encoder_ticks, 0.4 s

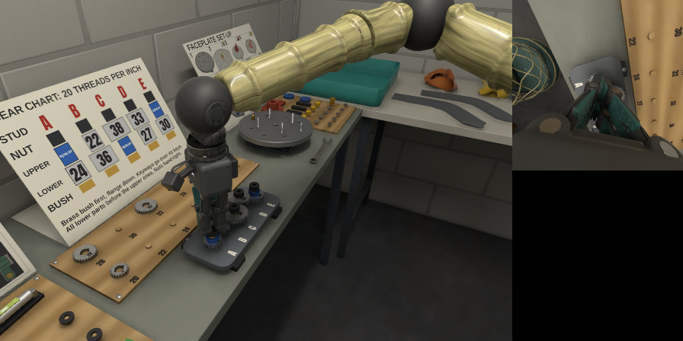R joints 104 23 75 98 -78 -78 6, 725 47 75, 0 0 -100, 92 -40 0, 0. Torso joints 565. Camera 356 402 509, 51 -67 -53, -79 -61 1
3231,2309,2896,3167,1156,1155,2114,0,565

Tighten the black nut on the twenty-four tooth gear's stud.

3256,2301,2858,3166,1178,1185,2642,0,564
